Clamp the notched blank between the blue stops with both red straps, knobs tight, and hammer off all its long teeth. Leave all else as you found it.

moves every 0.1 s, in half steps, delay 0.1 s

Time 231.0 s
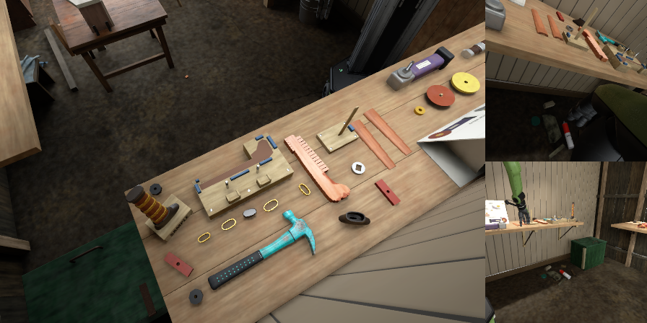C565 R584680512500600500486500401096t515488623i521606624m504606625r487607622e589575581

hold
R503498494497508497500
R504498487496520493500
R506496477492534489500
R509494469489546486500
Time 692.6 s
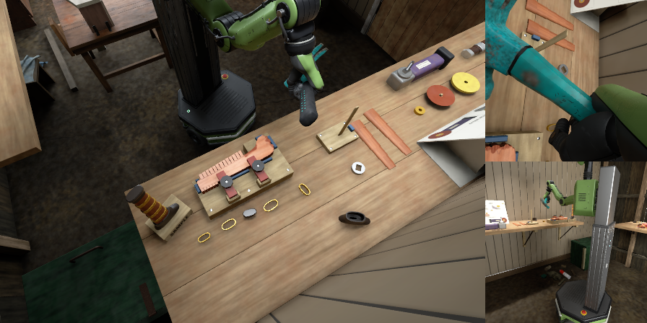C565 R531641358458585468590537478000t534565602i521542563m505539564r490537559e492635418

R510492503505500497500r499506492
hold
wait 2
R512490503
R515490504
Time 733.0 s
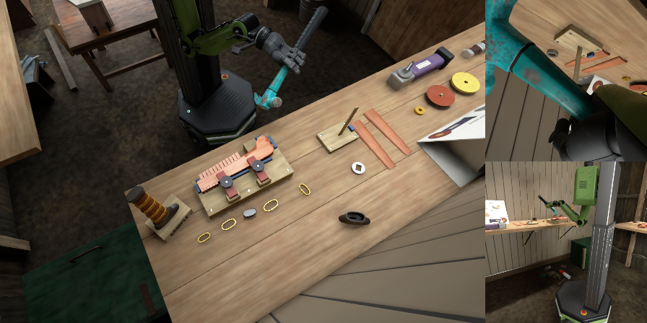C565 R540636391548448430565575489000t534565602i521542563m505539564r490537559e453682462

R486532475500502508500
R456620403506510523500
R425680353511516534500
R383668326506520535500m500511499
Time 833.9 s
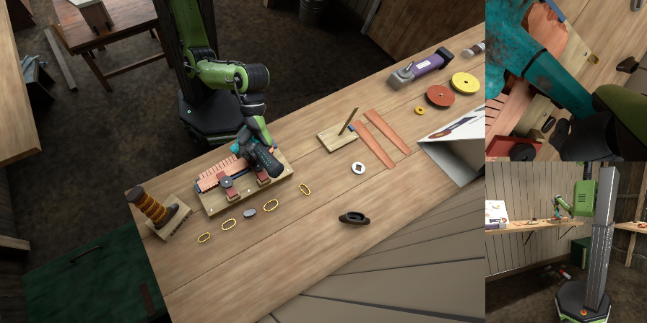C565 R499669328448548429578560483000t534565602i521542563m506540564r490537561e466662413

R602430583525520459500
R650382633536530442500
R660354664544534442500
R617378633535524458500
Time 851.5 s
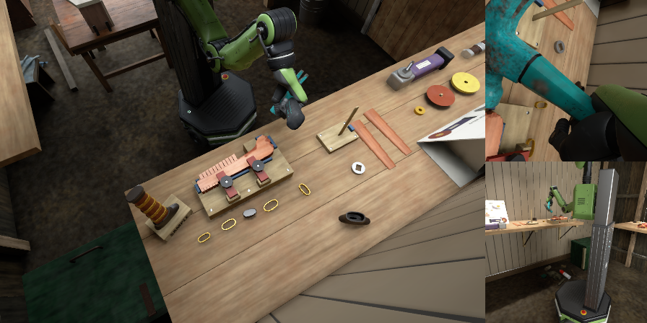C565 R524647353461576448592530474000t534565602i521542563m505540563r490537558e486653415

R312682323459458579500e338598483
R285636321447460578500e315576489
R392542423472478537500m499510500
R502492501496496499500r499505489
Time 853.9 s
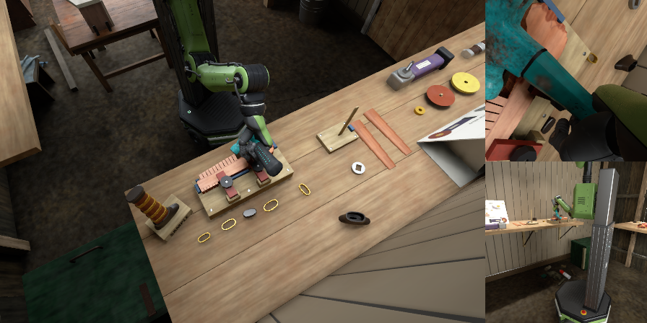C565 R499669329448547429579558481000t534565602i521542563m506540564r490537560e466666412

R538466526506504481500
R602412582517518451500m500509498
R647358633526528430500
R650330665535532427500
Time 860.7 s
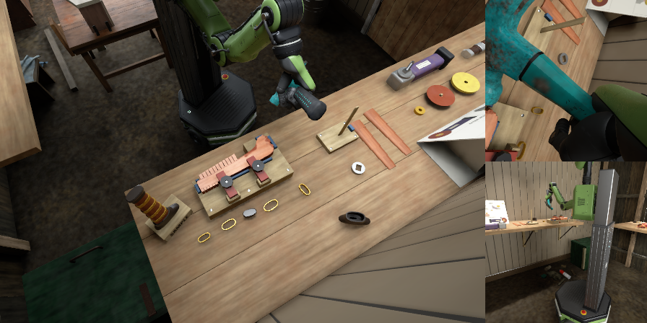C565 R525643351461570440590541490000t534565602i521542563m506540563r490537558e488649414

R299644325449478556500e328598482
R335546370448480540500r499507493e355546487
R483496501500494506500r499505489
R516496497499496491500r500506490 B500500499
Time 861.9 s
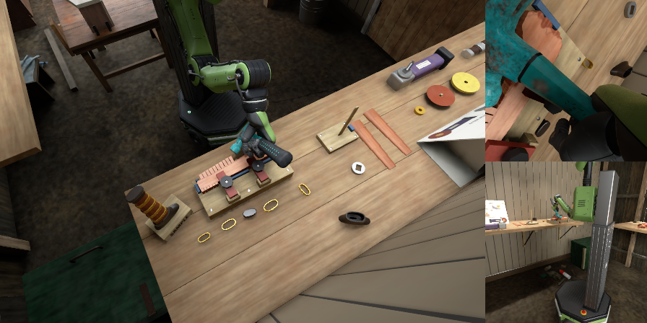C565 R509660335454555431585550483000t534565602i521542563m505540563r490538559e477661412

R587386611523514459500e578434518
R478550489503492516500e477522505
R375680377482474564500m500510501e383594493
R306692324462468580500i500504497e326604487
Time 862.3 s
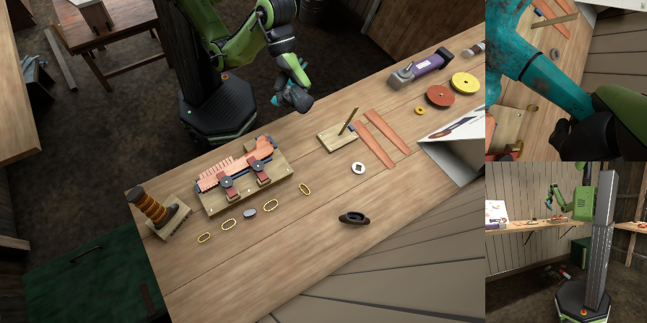C565 R517654346456563436588544483000t534565602i521542563m505540563r490537559e476664413

R301618339453468571500e325564491
R440518463485488521500
R607446580526510464500r499505490
R652418610539520449500
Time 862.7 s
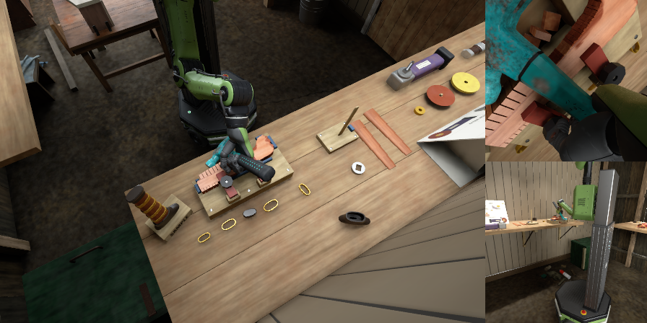C565 R491672325449536422573566483000t534565602i521542564m506540564r490538559e464669413

R550434547520516477500
R463462491504510499500i499504496e491474482
R453486477e484482491
R487492489e494486498
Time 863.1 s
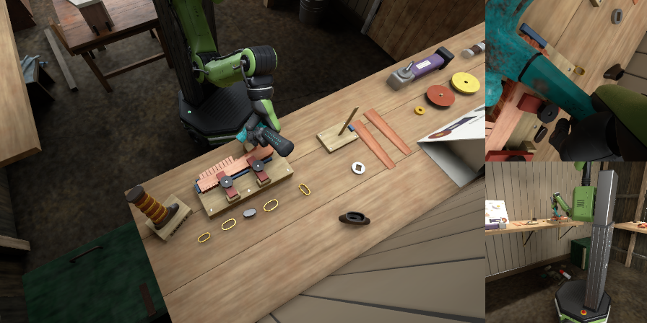C565 R500662334448551432580557481000t534565602i520542564m506540564r490537559e469664411

R510496507504500499500i500504495r499506491e502494501
R512490510e502492501
Rm499510499
hold
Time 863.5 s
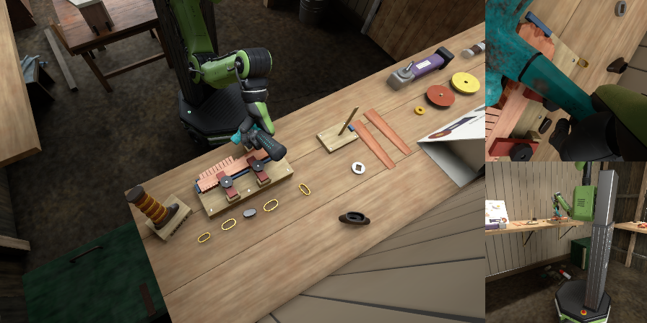C565 R500662334447551432580557481000t534565602i521542564m506540564r490537559e469664411

R533472521509502486500
R592426560513508464500
R632382595517512447500
R634362613520514443500
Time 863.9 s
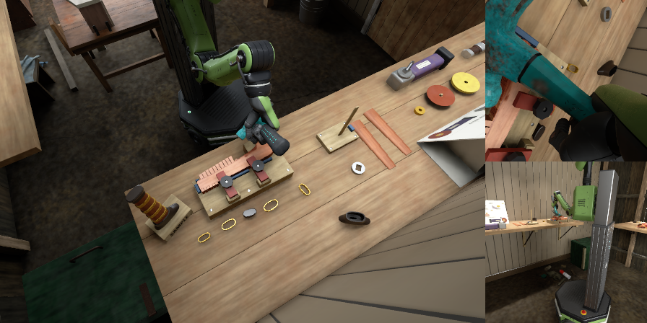C565 R507657338451559435585549481000t534565602i521542563m505540563r490537559e475661411

R564444558512502476500
R450600451496484532500
R349698358477472573500
R296682321462466582500
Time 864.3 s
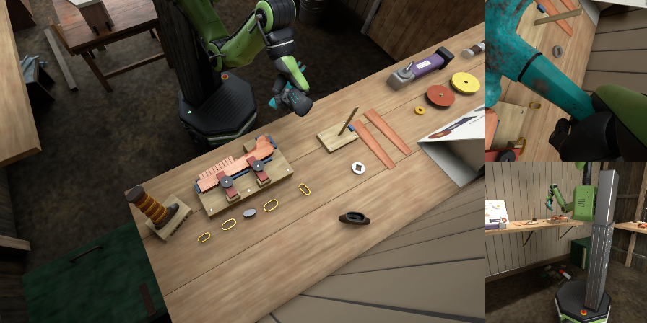C565 R514656344455562436587546483000t534565602i521542563m505540563r490537559e474665413

R322606358460470567500
R474506488495492511500
R629428597529514455500m500510500
R636408603532522451500
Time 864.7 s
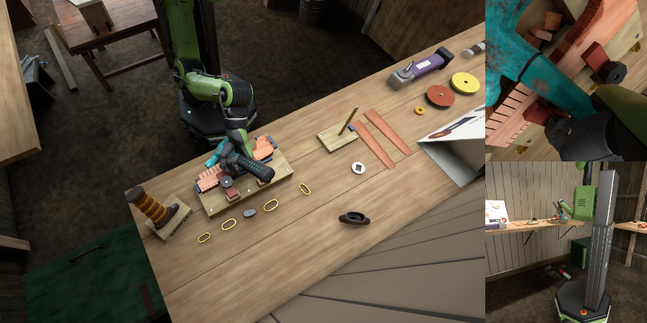C565 R492671326449539423574565484000t534565602i520541563m505540563r490537558e466669412

R525440533514516483500
R453474481502508501500
R458492474
R494496494504500499500r499506492e499496497
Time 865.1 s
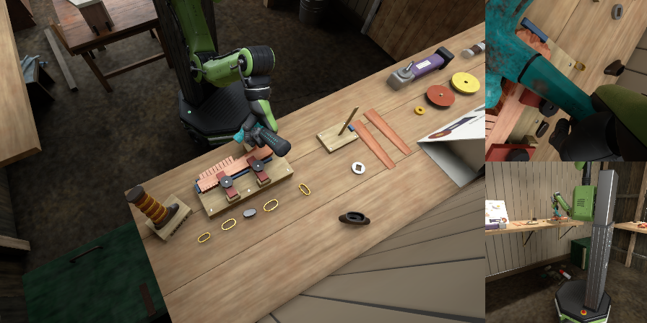C565 R498662333447551432580556480000t534565602i520542563m506540563r490537558e469665410

Re499494502
R510488509
hold
hold
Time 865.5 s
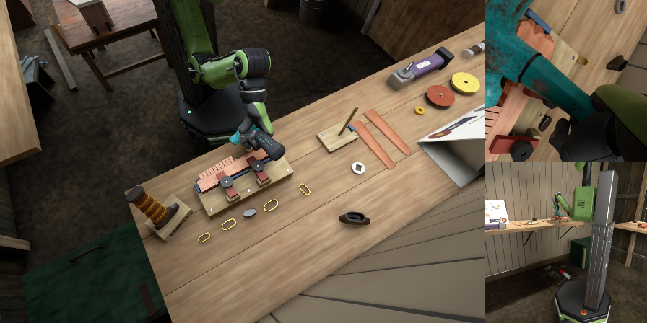C565 R499661333447551432580557480000t534565602i520542563m506540563r490537558e469665410

R545462529508504482500r499506493
R604412570513510458500
R635370603515514444500i500505495
R630360614520512443500
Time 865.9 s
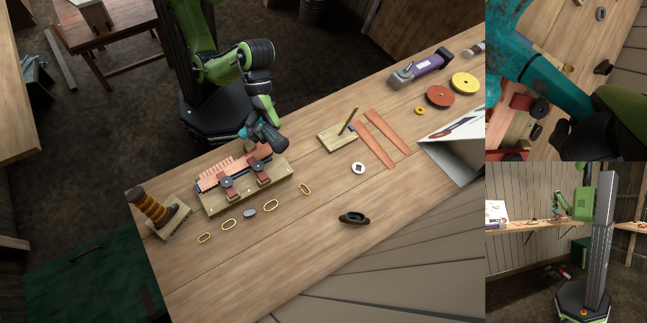C565 R512652341455563437588542479000t534565602i520542563m506540563r490537558e481657412

R542468538509500486500
R428626427491482543500
R333712343473470580500
R291686319460464588500
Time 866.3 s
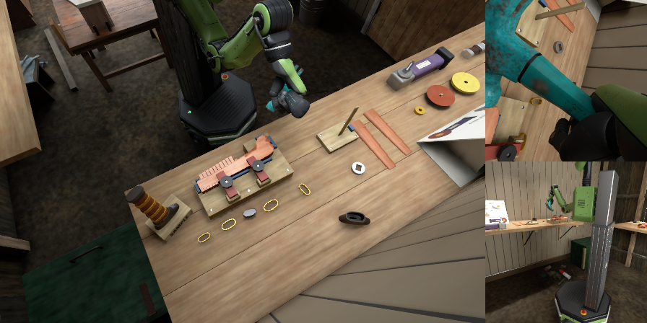C565 R512658341454559434586547482000t534565602i521542563m505540563r490537559e472666412

R360590391472474556500
R521480526508500494500r500505489
R643402605530520444500r500506492
R596410576523520459500
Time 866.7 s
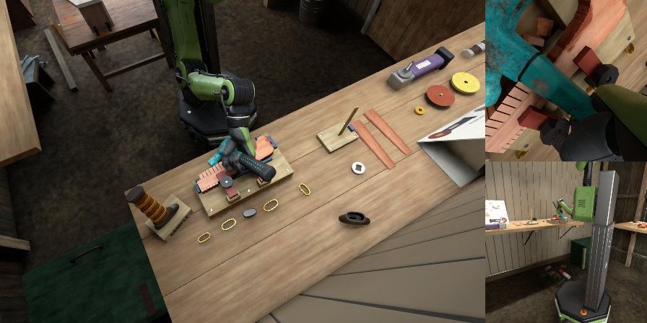C565 R496669328449544426577561483000t534565602i520542563m505540564r490538559e469668412

R491458510506512494500i500505496
R449490476501506504500
R472498483
hold
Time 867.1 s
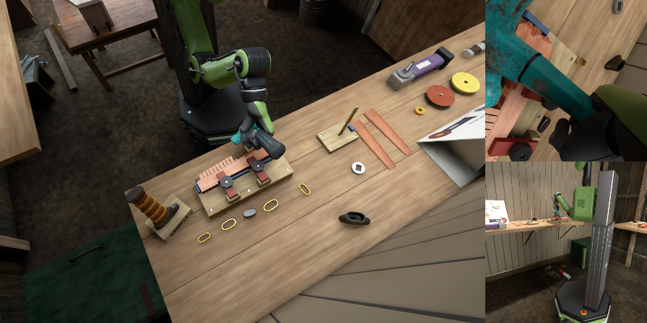C565 R498662333447551433580556479000t534565602i521542563m506540564r490537559e468665410

hold
R574456550512504476500
R633422590523508455500i500504495
R667390623527508446500r499506492
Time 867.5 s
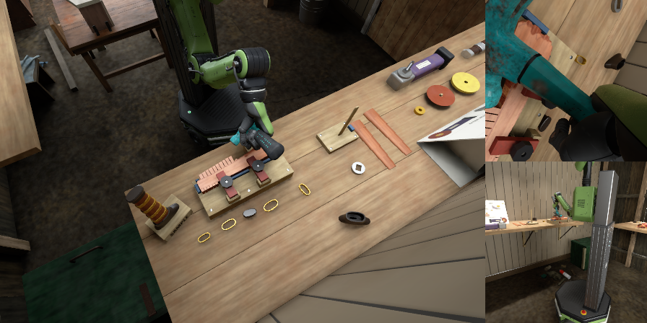C565 R502660335449555434583552479000t534565602i521542564m506540564r490538559e471664410

R640402617526506458500
R519514514510490507500
R386642395490472558500
R305676326469466578500
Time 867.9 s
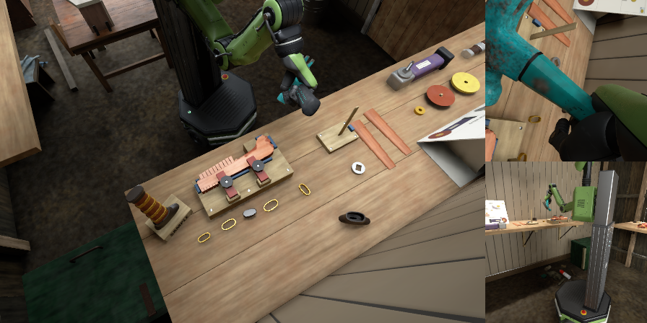C565 R522652350458568440589542485000t534565602i521542563m506540564r490537559e481661413

R289626318450466572500
R384540409467478540500
R546470540510500488500
R660426619543520450500
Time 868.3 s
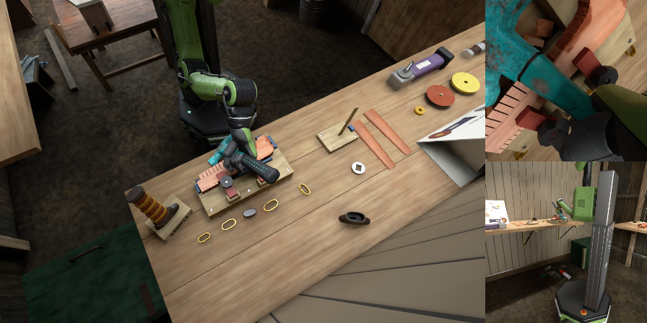C565 R487673321448532421568572485000t534565602i521542563m506540564r490538559e458671411

R602428578530522463500
R485448495505514491500
R439476460497506501500
R468490475500502500500
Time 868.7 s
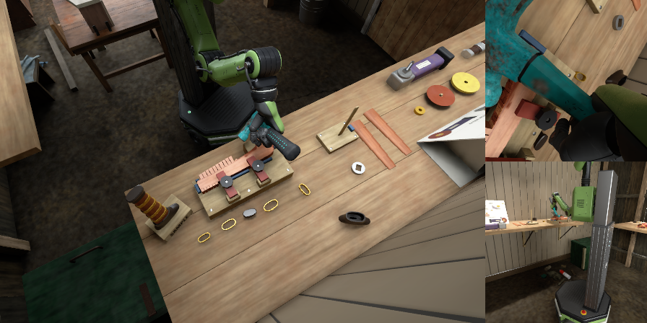C565 R504663335449553433580559485000t534565602i521542563m506540563r490537559e472663411

R506494502
R515492511m499510499
R518484516504500495500
R558444543508506473500
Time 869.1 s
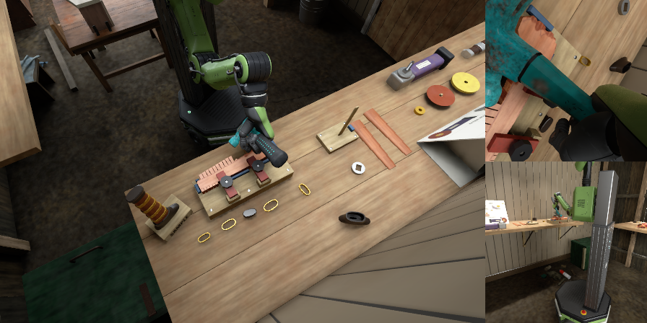C565 R500662332448552432579559484000t534565602i521542563m505540563r490537559e471663410

R613394581511514451500
R640356617515516440500
R614374611515512450500
R510512514502494501500
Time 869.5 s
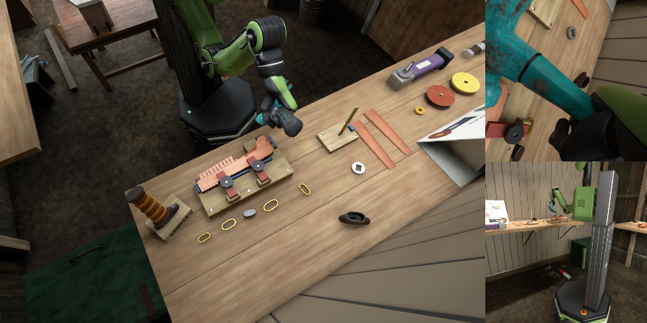C565 R521642349462570440592532479000t534565602i521542563m505540563r490537559e487652414

R398666399486476557500
R307724326469466591500i500505496
R287672330462464589500r500506492
R433536458487486527500
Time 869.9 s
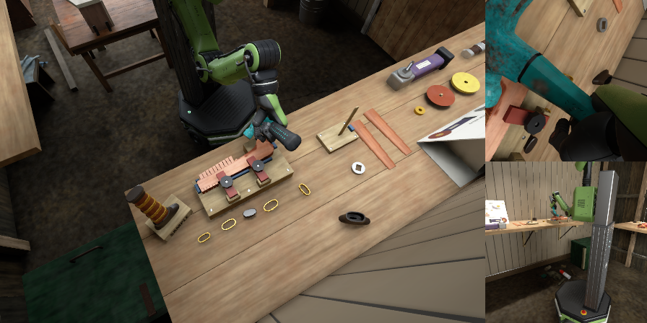C565 R497670328450542425576563484000t534565602i521542563m505540564r490537560e461671411

R608422582521514458500
R630394593527522448500
R522442524511516485500
R453486477501508504500
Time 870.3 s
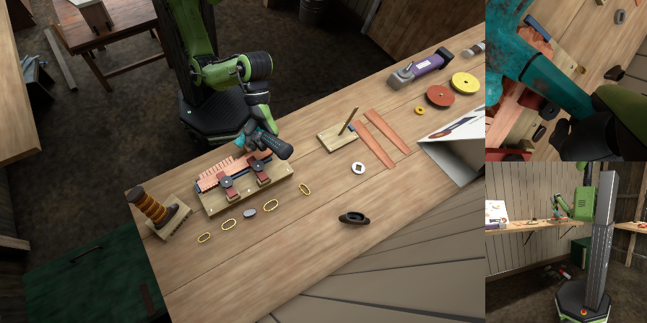C565 R506662336450553431582555483000t534565602i521542563m505540563r491537558e471665411

R459498477501502503500r499506492
R495498494m500510499
hold
R511490512
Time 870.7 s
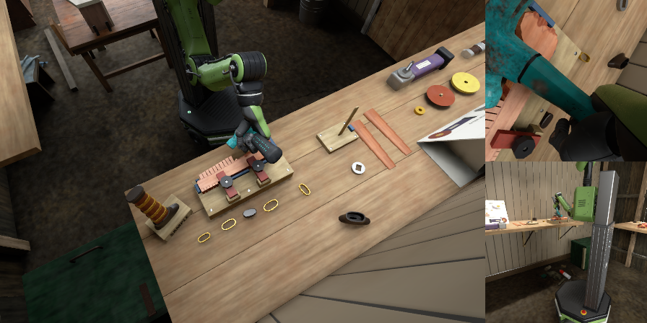C565 R498662331448550431580557481000t534565602i521542563m505540563r490537558e469665410

R503486505e504490501
R501474498e504474499
R504454499r499506493e507458498
R507448504m500510500e507454498
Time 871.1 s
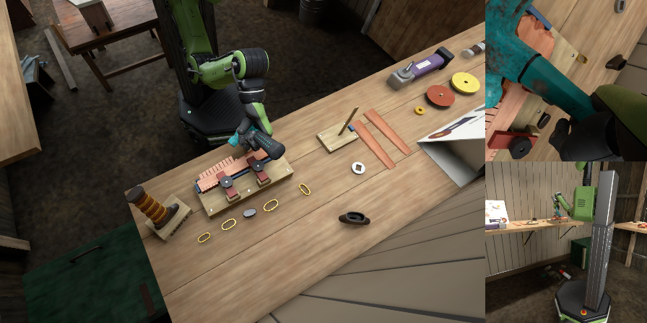C565 R498660332448550431580557481000t534565602i521542563m505540563r490537558e469663410

R505456506e504460499
R503466503e504464501
R504468501e504464501
R506468502e501464503
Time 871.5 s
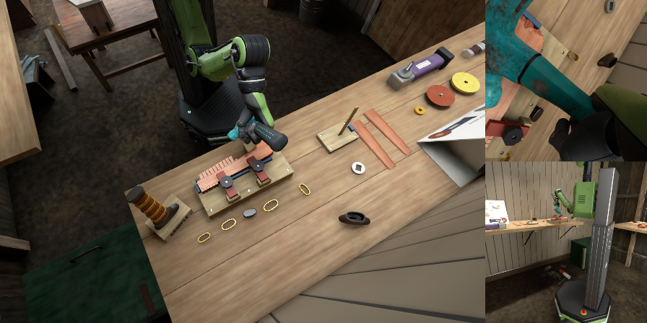C565 R499651332448550431580557481000t534565602i521542563m506540563r490537558e469654410

R505476504e499472504
Re501484503
hold
hold
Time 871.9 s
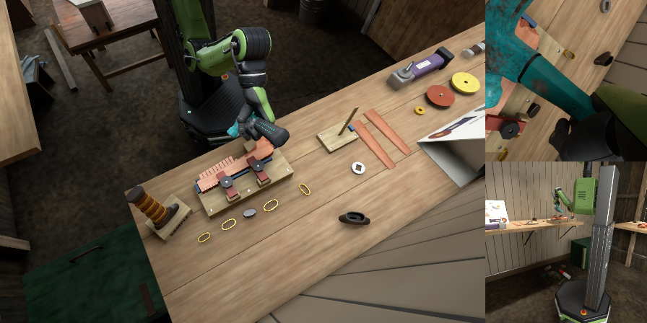C565 R499648332448550431580557481000t534565602i521542563m506540563r490537558e469651410

R506494502
R512492510505500497500i500504495
R562490549514506481500
R623484597525512462500
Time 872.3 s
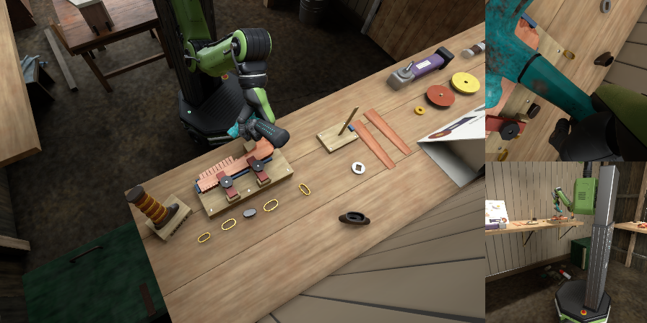C565 R500648333448552432581556481000t534565602i521542563m506540563r490537558e472651411

R655472634531516453500
R639472631531514460500
R532548518508494500500
R407640381477472545500r499506494
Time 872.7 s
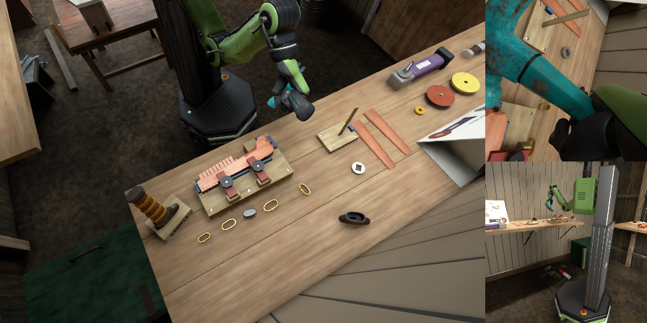C565 R527646357460574446592536481000t534565602i521542563m506540563r490537558e485652418

R311666309455462570500
R275624310444462572500
R370544405466476542500m499510499
R544472533510500488500
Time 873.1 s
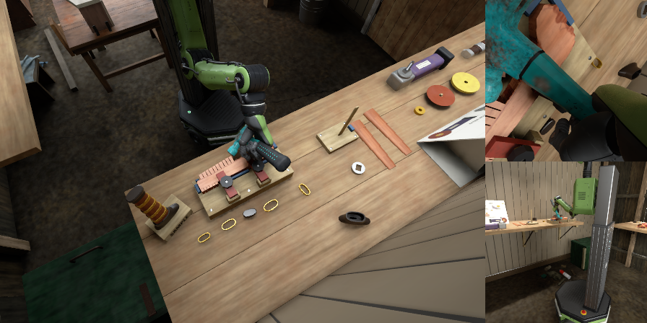C565 R489673322449532420570570483000t534565602i521542563m506540564r490538561e454665414

R668430613541520450500r499506492
R616432592538522466500
R508454536523516494500r499506492
R461476498511508504500
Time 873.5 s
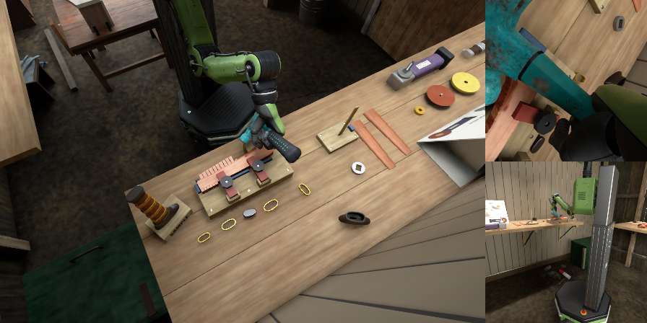C565 R509665337451554432581557487000t534565602i521542563m505540564r490538560e471659415

R475492492
hold
R515494507r500506492
R521486515504500493500m500509499
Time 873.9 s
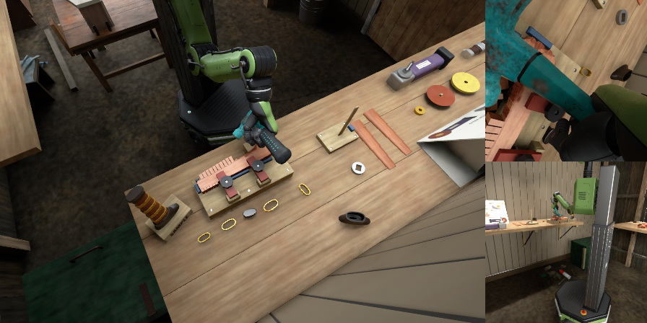C565 R503663337446555436579560485000t534565602i521542563m505540564r490538559e470657414

R562458544513510477500i500505496
R613428581525518462500
R639400611528520456500
R610420591523514467500
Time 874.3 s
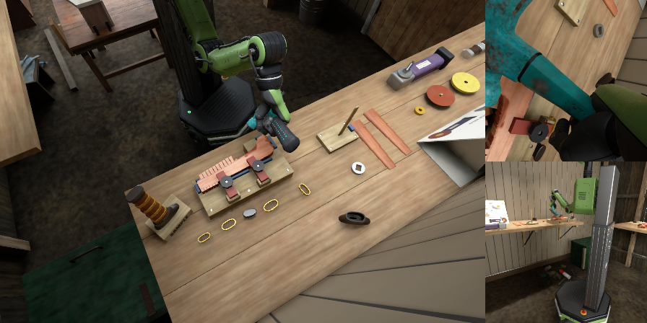C565 R518654348453570446587546483000t534565602i521542563m506540564r490537559e484650416

R495534477496488507500
R378644361466462548500
R299656311447458567500
R279596322437462566500
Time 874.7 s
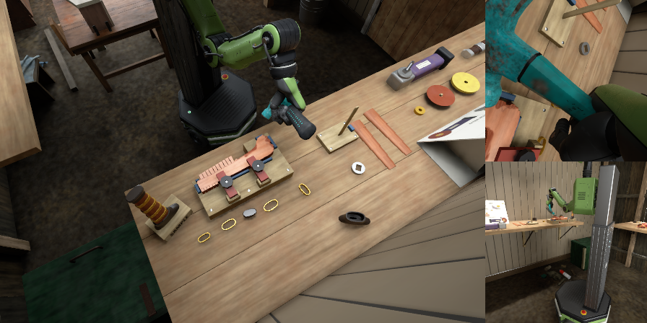C565 R510666337451556433582556488000t534565602i521542563m506540564r490537559e468661415

R390524424466480534500r499506492
R504492501498496499500
R493502489498498499500m499509498r499506490
R494500492i500504495
